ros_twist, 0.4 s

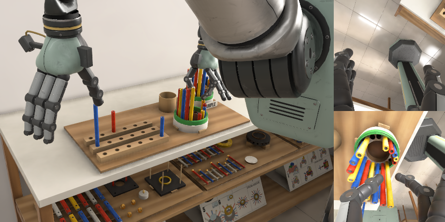R 401 -299 140, -4 27 -96, -100 5 6, 21, tips 0 -20 144, 23 100 132, 0 18 146, -23 101 130. L 388 290 324, 0 0 -100, 0 -100 0, 126, tips 0 76 145, 23 -74 147, 0 -74 147, -23 -74 147. Base. Camera -40 701 633, 43 -78 -46, -86 -51 5

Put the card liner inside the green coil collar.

right_twist: {linear: {x: 0.154, y: -0.092, z: 0.050}, angular: {x: -0.36, y: -0.04, z: 0.50}}
right_gripper: {position: 0.021}
right_thumb: {thumb_x: 0.000, thumb_y: 0.000, thumb_z: 0.000}
right_index: {index_x: 0.000, index_y: 0.001, index_z: -0.001}
right_middle: {middle_x: 0.000, middle_y: 0.000, middle_z: 0.000}
right_ring: {ring_x: 0.000, ring_y: 0.000, ring_z: 0.000}
left_twist: {linear: {x: 0.001, y: 0.001, z: 0.000}, angular: {x: 0.00, y: 0.00, z: 0.00}}
left_gripper: {position: 0.126}
left_thumb: {thumb_x: 0.000, thumb_y: 0.000, thumb_z: 0.000}
left_index: {index_x: 0.000, index_y: 0.000, index_z: 0.000}
left_middle: {middle_x: 0.000, middle_y: 0.000, middle_z: 0.000}
left_ring: {ring_x: 0.000, ring_y: 0.000, ring_z: 0.000}
cmd_vel: {linear: {x: 0.000, y: 0.000}, angular: {z: 0.000}}
